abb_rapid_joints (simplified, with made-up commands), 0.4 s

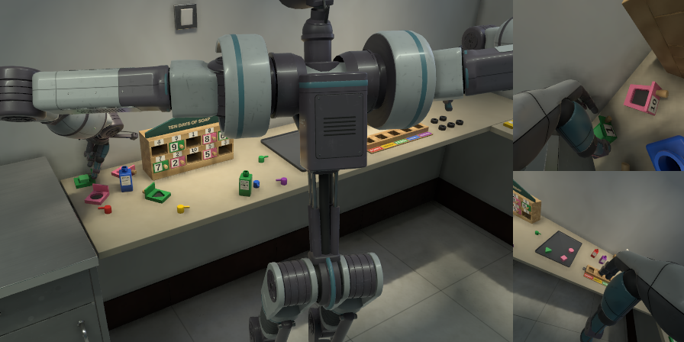R joints 81 123 -68 135 98 -41 1, 386 -513 326, -1 0 -100, 97 23 -1, 119, tips 21 -14 152, 30 130 154, 6 130 155. L joints 108 86 -121 109 29 -53 63, 562 636 55, -10 33 -94, -96 -27 0, 44, tips 21 -14 153, 21 -102 154, 9 -54 93. Torso joints 507. Camera -1004 349 897, 85 -16 -49, -18 -98 2
T_ROB_R: MoveAbsJ [81.2,122.6,-68.5,134.9,98.1,-41.3,1.3], v10, fine, tool0;
T_ROB_R: g_MoveTo 119.0;
T_ROB_R: Set_thumb [21.3,-13.6,151.9];
T_ROB_R: Set_index [29.9,129.6,153.6];
T_ROB_R: Set_middle [5.8,130.3,154.5];
T_ROB_L: MoveAbsJ [108.0,86.2,-120.6,109.2,29.3,-52.8,63.4], v10, fine, tool0;
T_ROB_L: g_MoveTo 43.8;
T_ROB_L: Set_thumb [21.2,-13.8,153.3];
T_ROB_L: Set_index [21.5,-102.1,154.3];
T_ROB_L: Set_middle [8.9,-53.9,93.0];
Set_torso [507.4];

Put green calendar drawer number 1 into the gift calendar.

T_ROB_R: MoveAbsJ [81.3,122.7,-68.6,134.9,98.2,-41.3,1.2], v10, fine, tool0;
T_ROB_R: Set_thumb [21.2,-13.5,151.9];
T_ROB_R: Set_index [30.0,129.5,153.6];
T_ROB_R: Set_middle [5.7,130.2,154.5];
T_ROB_L: MoveAbsJ [104.7,83.9,-121.4,107.2,25.6,-51.1,67.7], v80, fine, tool0;
T_ROB_L: g_MoveTo 35.3;
T_ROB_L: Set_thumb [21.2,-21.4,153.3];
T_ROB_L: Set_index [21.5,-95.0,154.3];
T_ROB_L: Set_middle [8.9,-53.9,92.6];
